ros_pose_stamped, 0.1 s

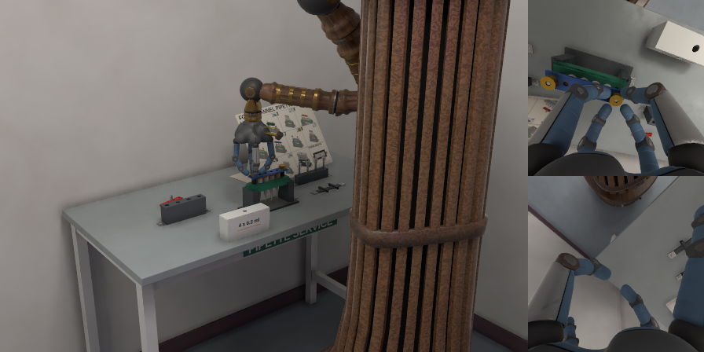R 471 -205 169, 0 -1 -100, 91 42 0, 32, tips 0 -25 163, 146 0 157, 0 26 163, -146 0 157. L 398 360 151, 1 -1 -100, -100 9 -1, 30, tips 0 25 179, 26 -1 179, 0 -25 179, -25 -1 179. Base. Camera -1631 800 909, 91 -21 -35, -23 -97 -1
right_pose: {position: {x: 0.4706, y: -0.2055, z: 0.1692}, orientation: {x: 0.539, y: 0.842, z: -0.002, w: 0.003}}
right_gripper: {position: 0.0317}
right_thumb: {thumb_x: 0.0000, thumb_y: -0.0253, thumb_z: 0.1626}
right_index: {index_x: 0.1458, index_y: 0.0000, index_z: 0.1575}
right_middle: {middle_x: -0.0001, middle_y: 0.0260, middle_z: 0.1631}
right_ring: {ring_x: -0.1459, ring_y: 0.0000, ring_z: 0.1575}
left_pose: {position: {x: 0.3980, y: 0.3604, z: 0.1513}, orientation: {x: 0.675, y: -0.737, z: 0.004, w: 0.001}}
left_gripper: {position: 0.0304}
left_thumb: {thumb_x: 0.0000, thumb_y: 0.0251, thumb_z: 0.1788}
left_index: {index_x: 0.0257, index_y: -0.0011, index_z: 0.1790}
left_middle: {middle_x: 0.0002, middle_y: -0.0250, middle_z: 0.1786}
left_ring: {ring_x: -0.0253, ring_y: -0.0006, ring_z: 0.1789}
base: {forward: 0.0000, left: 0.0000, turn_left: 0.000}

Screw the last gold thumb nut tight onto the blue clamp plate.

right_pose: {position: {x: 0.4706, y: -0.2056, z: 0.1692}, orientation: {x: 0.539, y: 0.842, z: -0.002, w: 0.002}}
right_gripper: {position: 0.0319}
right_thumb: {thumb_x: 0.0000, thumb_y: -0.0254, thumb_z: 0.1626}
right_index: {index_x: 0.1453, index_y: 0.0000, index_z: 0.1578}
right_middle: {middle_x: -0.0001, middle_y: 0.0261, middle_z: 0.1631}
right_ring: {ring_x: -0.1467, ring_y: 0.0000, ring_z: 0.1571}
left_pose: {position: {x: 0.3980, y: 0.3605, z: 0.1518}, orientation: {x: 0.829, y: -0.559, z: -0.002, w: -0.001}}
left_gripper: {position: 0.0300}
left_thumb: {thumb_x: 0.0000, thumb_y: 0.0253, thumb_z: 0.1781}
left_index: {index_x: 0.0259, index_y: -0.0007, index_z: 0.1789}
left_middle: {middle_x: 0.0001, middle_y: -0.0248, middle_z: 0.1786}
left_ring: {ring_x: -0.0252, ring_y: -0.0006, ring_z: 0.1789}
base: {forward: 0.0001, left: -0.0001, turn_left: 0.000}
